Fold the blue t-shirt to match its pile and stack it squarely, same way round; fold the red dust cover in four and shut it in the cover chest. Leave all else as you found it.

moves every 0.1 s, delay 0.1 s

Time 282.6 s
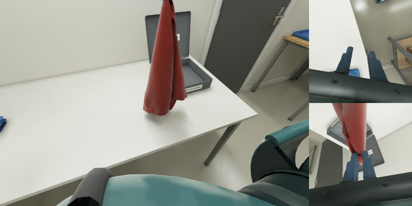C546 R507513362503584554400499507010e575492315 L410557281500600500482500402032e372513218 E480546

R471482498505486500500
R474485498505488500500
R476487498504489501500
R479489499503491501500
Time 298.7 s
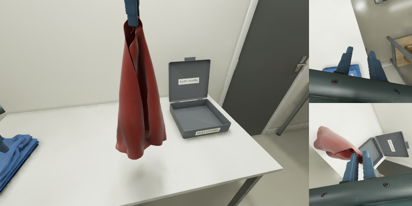C534 R490504340494583555512446583010e562483296 L419561293500600500467500405032e371517236 E489534

hold
hold
hold
hold
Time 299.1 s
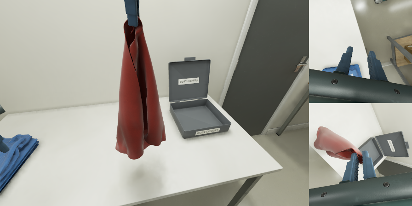C534 R490504340494583555512446583010e562483296 L419561293500600500467500405032e371517236 E489534

hold
hold
hold
hold
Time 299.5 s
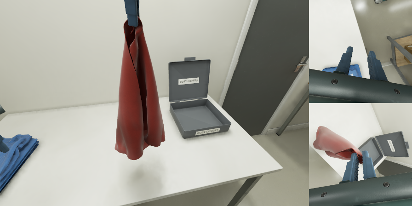C534 R490504340494583555512446583010e562483296 L419561293500600500467500405032e371517236 E489534

hold
hold
hold
hold
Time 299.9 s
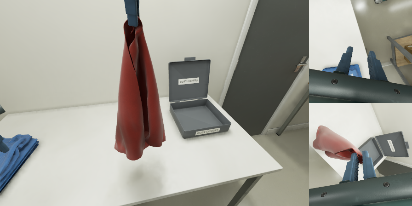C534 R490504340494583555512446583010e562483296 L419561293500600500467500405032e371517236 E489534

hold
hold
hold
hold
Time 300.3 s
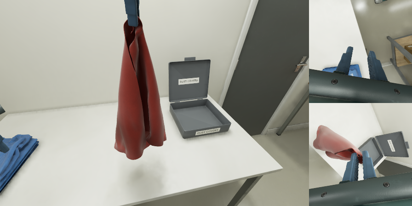C534 R490504340494583555512446583010e562483296 L419561293500600500467500405032e371517236 E489534

hold
hold
hold
hold
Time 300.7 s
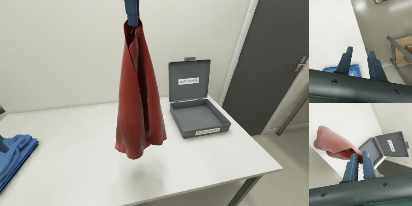C534 R490504340494583555512446583010e562483296 L419561293500600500467500405032e371517236 E489534

hold
hold
hold
hold
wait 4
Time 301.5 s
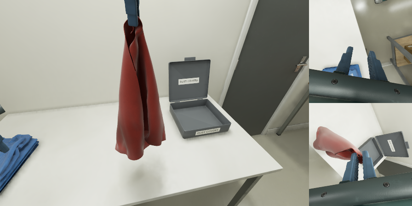C534 R490504340494583555512446583010e562483296 L419561293500600500467500405032e371517236 E489534

hold
hold
hold
hold
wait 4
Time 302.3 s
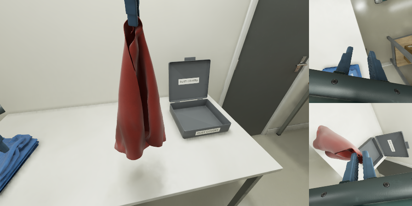C534 R490504340494583555512446583010e562483296 L419561293500600500467500405032e371517236 E489534

hold
hold
hold
hold
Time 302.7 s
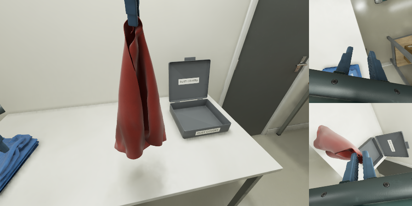C534 R490504340494583555512446583010e562483296 L419561293500600500467500405032e371517236 E489534

hold
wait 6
R500499500 L500501501501500499508
R499498501 L500502503502499497500
R499497501 L501504506503499496500
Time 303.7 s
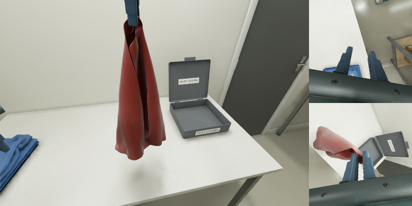C534 R490504340494583555512446583010e562483296 L419562293501600501468501405037e371517235 E489534

R498497501 L501505508504498494500
R498496502 L502506509505498493500
R498494502 L503507511506497492500
R498494502 L504508513507497490500
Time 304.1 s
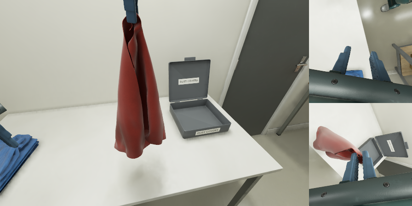C534 R489502341494583555512446583010e561483296 L420564296511599507471510405040e370521233 E489534

R497494502 L505510514508497488500
R497494503501501500500 L506511515509496486500
R497494502 L506511516509496486500
R498494502500500500500 L507511516510496486500
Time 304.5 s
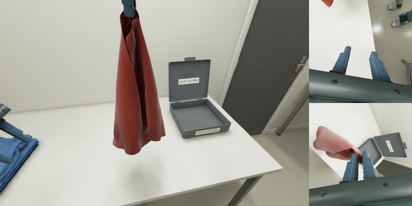C534 R488499342495583556513445583010e559482295 L422568303529594520480527406040e368527229 E489534

R498494503 L508512515510496485500
R498494503 L509512514510496485500
R497494502 L509511514510496486500
R497494502 L510511513510495486500
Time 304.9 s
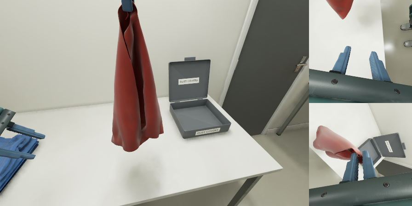C534 R487497343494583555513445583010e556482295 L426573310547581535493543410040e366534224 E489534

R498494502 L511511512510495485500
R498494503 L511511510510496485500
R498494503 L512511509510496485500
R497495502 L513511509510496485500
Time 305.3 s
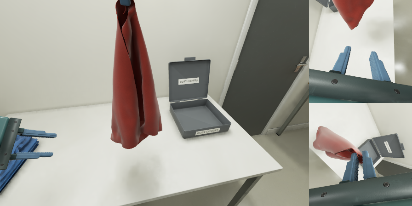C534 R486494344494583556513445583010e554482295 L431578315560563550510556418040e366539220 E489534

R497495502 L513511507510496486500
R498494502 L513510506510496486500
R498494502 L512509505509496487500
R498496502 L511509503508497489500
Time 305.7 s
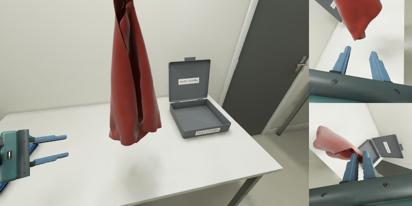C534 R485492345494583556513445583010e551481294 L437583318568540561528563428040e366542219 E489534

R498497502 L509508502507497491500
R499497502 L509508502506497492500
R499497501 L510508501505498492500
R499497501 L511508501506498492500
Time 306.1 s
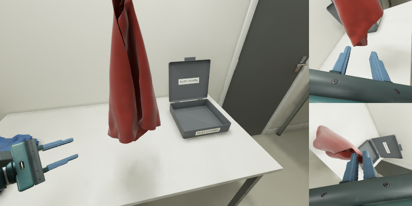C534 R484490346494583556513445583010e549481294 L441586319570524567540565435040e366546222 E489534

R499497501 L512509500506498491500
R499498501 L513509500506497490500
R499498501 L516511501508496488500
R499498501 L518513501510496487500
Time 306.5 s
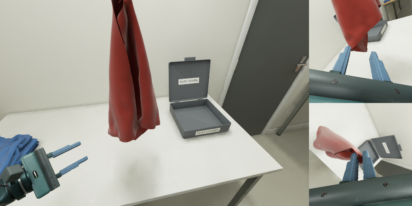C534 R483489346494583556513445583010e548481293 L446590320569507572552564443040e367556223 E489534

L520514501510496486500
L521514501510496486500e516540512
L522513501510495485500
L522511501510495485500
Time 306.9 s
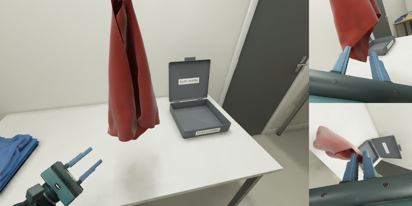C534 R483489347494583556513445583010e547481293 L455596321563481575569558456040e373574227 E489534

L521509501509496486500
L520507502509496486500
L521505502510496485500
L521503503510496486500
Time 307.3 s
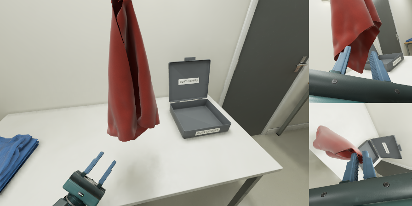C534 R483489347494583556513445583010e547481293 L464600322551457574583546470040e384591232 E489534

L520501504509496486500
L519499505509496485500
L518498505510496485500
L518497505510496486500e538518517
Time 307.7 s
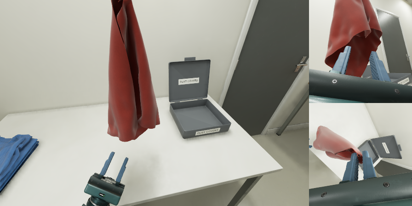C534 R483489347494583556513445583010e547481293 L472600323534436569594529481040e400605237 E489534

L517496504509496487500e536514517
L515495504508497488500
L513496504507497489500
L512495504506497491500
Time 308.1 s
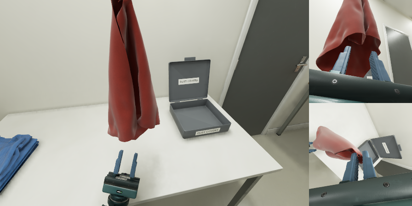C534 R483489347494583556513445583010e547481293 L479598325517422561599513489040e416611244 E489534

L510496503505498492500
L507496502504499494500
L505497502503499495500
L504498501502499497500
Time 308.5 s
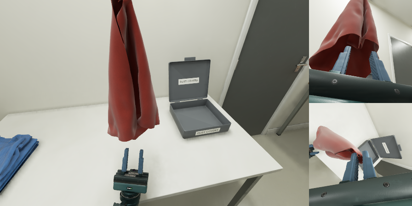C534 R483489347494583556513445583010e547481293 L483597326505416555600501493040e429614249 E489534

L503499501501499498500
hold
L500500500
hold
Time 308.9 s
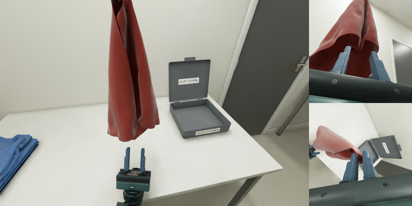C534 R483489347494583556513445583010e547481293 L483596327503416554600500494040e431614250 E489534

hold
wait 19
L499499501500500500494
L499498502
L498497504501501500500
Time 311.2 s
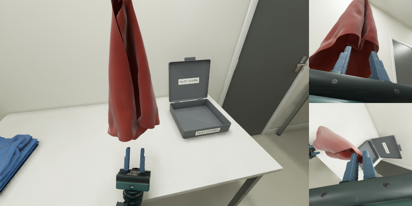C534 R483489347494583556513445583010e547481293 L483596327503416554600500494034e431614250 E489534

L498496506502501500500
L498495507503500500500
L498494507503500500500
L497493507503501500500
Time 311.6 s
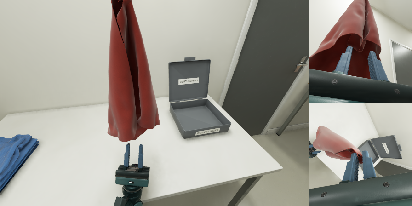C534 R483489347494583556513445583010e547481293 L482594329504414551600500493034e431613252 E489534

L497492507503501500500
L498492507503501500500
L498492506502501500500
L498492506502501500500
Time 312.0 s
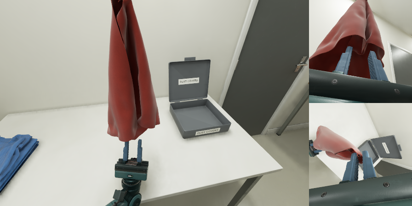C534 R483489347494583556513445583010e547481293 L481591332505412547600500491034e431612255 E489534

L498491506503500499500
L499491505503500499500
L500490505502501500500
L500489505502501500500
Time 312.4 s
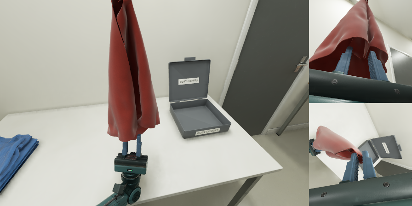C534 R483489347494583556513445583010e547481293 L481587335504410544600500490034e431610258 E489534

L500489504502500500500
L500490504
L498490505501500500500
L497489505e494495506
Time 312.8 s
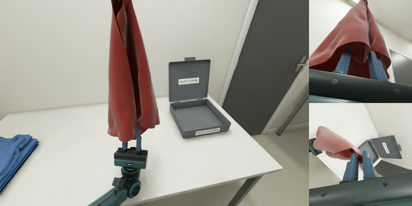C534 R483489347494583556513445583010e547481293 L481582337504409542600500490034e431609260 E489534

L496490504
L496492503
L496493502
L497495502
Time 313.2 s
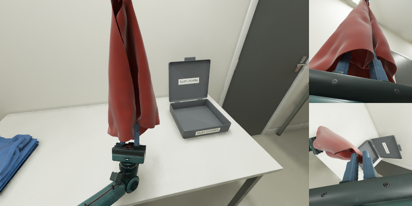C534 R483489347494583556513445583010e547481293 L479578338504409541599500490034e429608262 E489534

L498497501
L499498501
hold
L500500500
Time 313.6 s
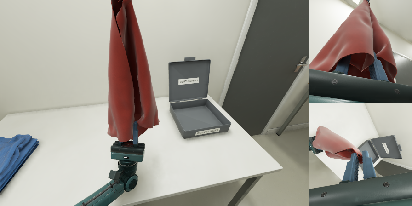C534 R483489347494583556513445583010e547481293 L478577339504409541599500490034e428607262 E489534

hold
hold
hold
hold
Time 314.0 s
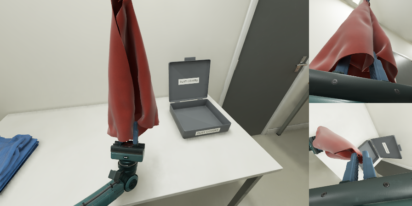C534 R483489347494583556513445583010e547481293 L478577339504409541599500490034e428607262 E489534

hold
hold
hold
hold
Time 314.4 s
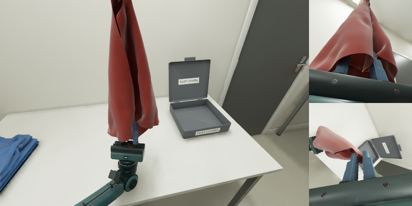C534 R483489347494583556513445583010e547481293 L478577339504409541599500490034e428607262 E489534

hold
hold
hold
hold
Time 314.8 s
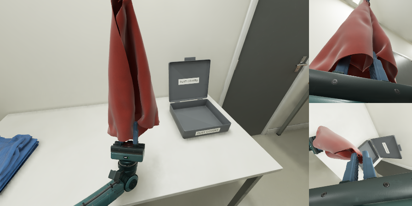C534 R483489347494583556513445583010e547481293 L478577339504409541599500490034e428607262 E489534

hold
L500500500501501500466
hold
L500500500500500500500
hold
